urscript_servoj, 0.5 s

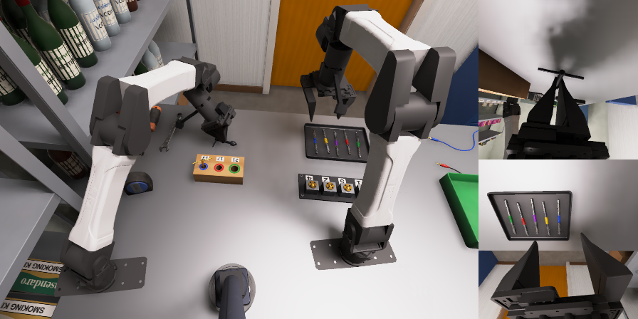R joints 1 24 74 80 92 2, 399 -297 127, 3 -3 -100, 1 100 -3, 75. L joints 30 50 59 69 52 -84, 437 -2 14, -29 -55 -78, 90 -43 -3, 7. Camera -88 -7 635, 58 -5 -81, -9 -100 0
servoj([0.0210, 0.4122, 1.2977, 1.4047, 1.6006, 0.0299]) # right
rq_move(0) # right
servoj([0.5256, 0.8774, 1.0338, 1.1967, 0.8998, -1.4734]) # left
rq_move(232) # left

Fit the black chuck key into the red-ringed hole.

servoj([0.5252, 0.8686, 0.9979, 1.2411, 0.8988, -1.4734]) # left
rq_move(255) # left
